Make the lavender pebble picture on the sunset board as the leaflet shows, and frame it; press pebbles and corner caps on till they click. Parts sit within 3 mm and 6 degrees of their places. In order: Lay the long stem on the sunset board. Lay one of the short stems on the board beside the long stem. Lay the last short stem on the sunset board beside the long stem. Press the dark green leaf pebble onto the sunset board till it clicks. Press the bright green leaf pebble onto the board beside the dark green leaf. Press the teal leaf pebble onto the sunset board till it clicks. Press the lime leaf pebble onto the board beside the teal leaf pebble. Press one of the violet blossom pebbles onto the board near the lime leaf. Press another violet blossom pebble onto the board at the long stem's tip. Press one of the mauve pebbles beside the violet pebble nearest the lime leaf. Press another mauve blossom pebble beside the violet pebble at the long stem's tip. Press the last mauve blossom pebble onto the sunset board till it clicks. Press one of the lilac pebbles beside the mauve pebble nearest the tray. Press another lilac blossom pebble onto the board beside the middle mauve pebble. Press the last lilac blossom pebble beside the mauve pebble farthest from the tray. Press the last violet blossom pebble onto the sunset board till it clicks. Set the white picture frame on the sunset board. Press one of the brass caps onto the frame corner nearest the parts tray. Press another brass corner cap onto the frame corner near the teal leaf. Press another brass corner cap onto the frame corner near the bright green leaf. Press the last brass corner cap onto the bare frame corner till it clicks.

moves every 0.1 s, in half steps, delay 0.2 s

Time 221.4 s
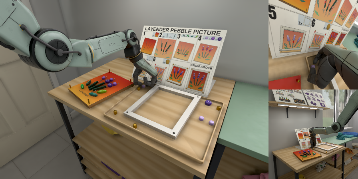C532 R505605421478597498597522511009t522537628i524576630m508553590r487548580e442529343

Rt500502500i500497500
Rt500504500i500496500
Ri501495500
Ri501495500
Ri501495500
Rt500497500i500499500
Rt500500499i500498499m500500498r500500498
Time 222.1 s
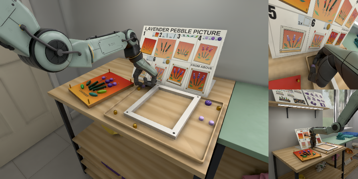C532 R505605421478597498597522511003t522540628i524571631m508553590r487548580e442529343

Rt500502498i500498498m500499496r500500496
Rt500504499i500496498
R500496500m500500496r500500496
R500490500m500500496r500500497
R500484500m500500496r500500497
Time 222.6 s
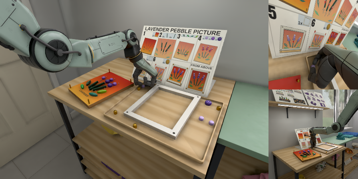C532 R504605421478597498597522511003t522539628i524570630m508552586r487548576e442529343

R498476500m500500496r500501497
R496468502500502500500m500500496r500501497
R488462503500506500500
R473456505500514500500m500501498r500501498
R453460507500522500500
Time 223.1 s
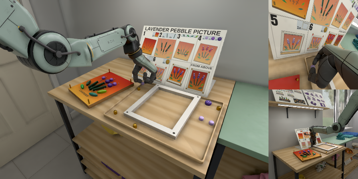C532 R504599421478598498597522510003t522539629i524570630m508552579r487549571e441530342

R433474509498530500500
R420490511498536502500
R416500515500540502500
R424506512500536500500
R437510509498530502500
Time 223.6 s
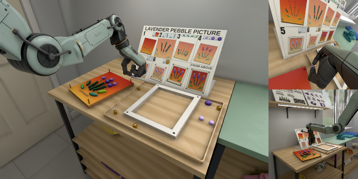C532 R489591423478598504597522487004t522539629i524570630m508553578r487550569e434531343

R451512507498522502500
R469512507500514502500
R481510504500508502500
R490506501
R496504500500502500500
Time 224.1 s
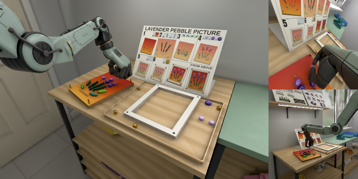C532 R473594426480598509590522462004t522539629i524570630m508553578r487550569e428531347

R500504500
R500502500
hold
Ri501497499r500501500
hold
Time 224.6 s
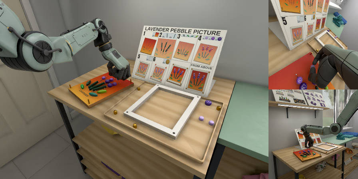C532 R472595426480598510589522461004t522539629i524570630m508553578r487550569e428531347

hold
R500506500t500505498
R498512500498500502500
R498516498
R500518500
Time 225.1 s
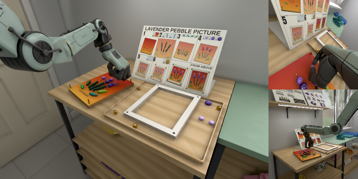C532 R472597426479597509589522461004t522539629i525570631m508553578r487551569e428530348

R500516500
R500512500
R500508500
hold
hold
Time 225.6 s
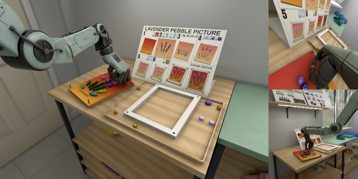C532 R472601426479597508589522461004t522539629i525570631m508553578r487551569e428530348

hold
R500504500t502507497i501494498
R500508500t502511495i501490496
R500514500i501490495m500500499r500500499
R498520498t502512495i502489495m500500498
R498524498500500500500
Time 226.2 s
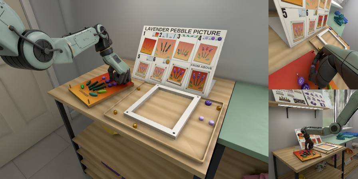C532 R472601426479597509589522461003t522539629i524570631m508553578r487551569e428530348

R498526500m500501499r500501499
Rt501512496i501489495
hold
R498514500
R498502500
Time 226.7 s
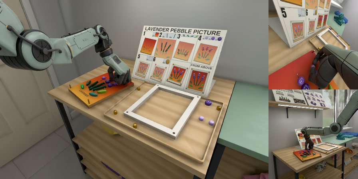C532 R472602426480597510589522461005t521538628i524570630m508554576r487552568e428530348

R498498500
R498494500
hold
hold
hold
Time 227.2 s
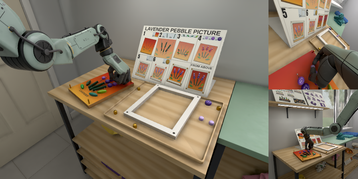C532 R472601426479597509589522461003t522540629i524570632m508554576r487552568e428530348

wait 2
Rt500505498i501494497
R500500500t500499500i500499500
Ri500501500
hold
Rt500498500i500502500
Rt500496500i499505499m500499505r500498504
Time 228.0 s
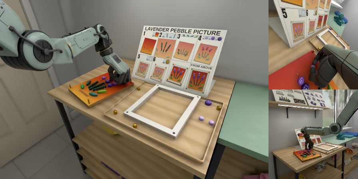C532 R472601426479597509589522461004t522539629i524571632m508554576r487552568e428530348

R500498498t500495500i499506499m500500507r500499506
R500494498t501498500m500500507r500499506
R500486500m500500507r500499506
R500480498m500499506r500498505
R507472493498498498500m500500503r500498504
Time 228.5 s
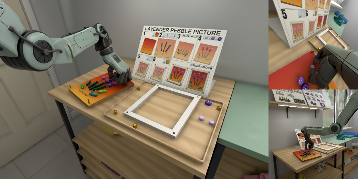C532 R472599426479597509589522461011t522536629i523577631m508554585r487550575e428530347

R518466482i500499499m500500502
R538468466498498498500m500499502r500500501
R556476452498496498500r500500501
R567484441498494498500
R573490436498492496500
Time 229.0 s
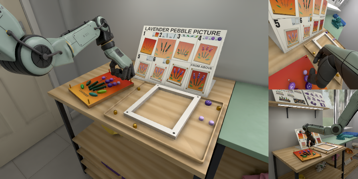C532 R478592420481598508590520462010t523536629i523577630m508552589r487548579e429532344

R576492432498492496500
R576492432498494496500
R576494434498494496500
R576496434498494496500
R576498432499494494500
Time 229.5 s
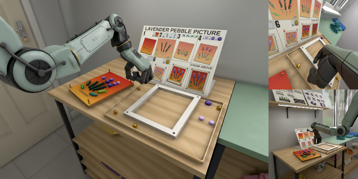C532 R501589400484599505594517469010t523536629i523577630m508552590r487548580e434537331

R576498432499494494500
R574500432498494496500
R574502434498494496500
R576506434498492496500
R576506432498492496500
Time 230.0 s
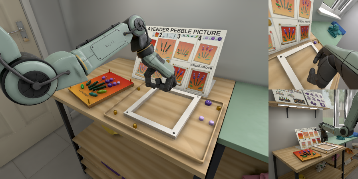C532 R523589381487599503596514475010t523536629i523577630m508552590r487548580e439539323

R576506432500494496500
R576510434500494498500
R573514438500494498500
R567518443500494498500
R553524454
